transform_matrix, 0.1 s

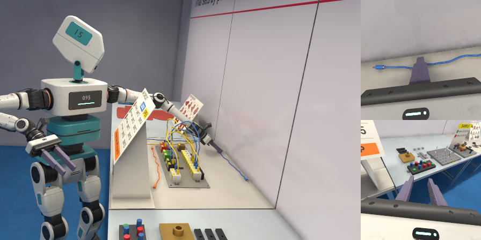R 576 -358 206, 85 23 -47, 26 -96 0, 44. L 522 828 19, 49 63 -60, 79 -61 0, 0. Base. Camera 1612 -978 752, -61 75 -25, 75 65 11
right matrix: 0.452 0.264 0.852 0.576 0.124 -0.964 0.233 -0.358 0.883 0.001 -0.469 0.206; gripper: 0.044
left matrix: 0.370 0.789 0.491 0.522 0.474 -0.615 0.631 0.828 0.799 -0.001 -0.601 0.019; gripper: 0.000
base: 0.000 0.000 0.000

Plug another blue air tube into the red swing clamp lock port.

right matrix: 0.451 0.263 0.853 0.576 0.125 -0.965 0.231 -0.357 0.884 0.002 -0.468 0.206
left matrix: 0.402 0.789 0.465 0.500 0.518 -0.615 0.595 0.799 0.755 0.002 -0.656 0.018
